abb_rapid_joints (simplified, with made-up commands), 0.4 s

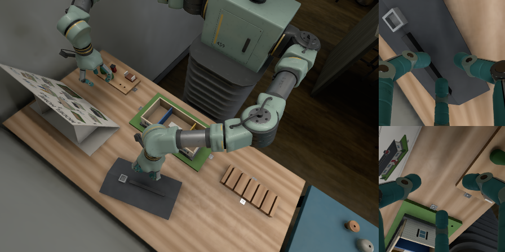R joints 89 68 -90 103 -125 108 1, 454 -411 168, 0 1 -100, -100 1 0, 57, tips 0 -36 146, 31 18 146, -32 18 147. L joints 92 5 -110 65 -109 74 -128, 628 -7 106, 21 -7 -98, -96 -21 -19, 33, tips 0 25 147, 21 -12 146, -21 -12 146. Torso joints 388. Base. Camera 732 151 859, -42 -16 -89, -55 82 11
T_ROB_R: MoveAbsJ [89.3,68.1,-90.0,103.0,-125.1,108.3,0.7], v10, fine, tool0;
T_ROB_R: g_MoveTo 56.6;
T_ROB_R: Set_thumb [0.0,-36.4,146.3];
T_ROB_R: Set_index [31.2,18.0,146.5];
T_ROB_R: Set_middle [-31.5,18.2,146.6];
T_ROB_L: MoveAbsJ [92.3,5.2,-110.5,65.1,-108.7,74.0,-127.8], v10, fine, tool0;
T_ROB_L: g_MoveTo 33.1;
T_ROB_L: Set_thumb [0.0,24.7,146.6];
T_ROB_L: Set_index [21.2,-12.2,146.4];
T_ROB_L: Set_middle [-21.1,-12.5,146.4];
Set_torso [388.0];
Set_base [0.0,0.0,0.0];

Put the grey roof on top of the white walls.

T_ROB_R: MoveAbsJ [89.3,68.2,-90.0,103.1,-125.1,108.3,0.8], v10, fine, tool0;
T_ROB_R: g_MoveTo 56.8;
T_ROB_R: Set_thumb [0.0,-37.0,146.2];
T_ROB_R: Set_index [31.6,18.1,146.5];
T_ROB_R: Set_middle [-31.4,18.4,146.5];
T_ROB_L: MoveAbsJ [85.7,-0.9,-108.7,42.0,-105.2,70.3,-140.4], v300, fine, tool0;
T_ROB_L: g_MoveTo 32.9;
T_ROB_L: Set_thumb [0.0,24.4,146.7];
T_ROB_L: Set_index [21.3,-12.5,146.1];
T_ROB_L: Set_middle [-20.7,-12.5,146.5];
Set_base [0.1,-0.1,0.0];
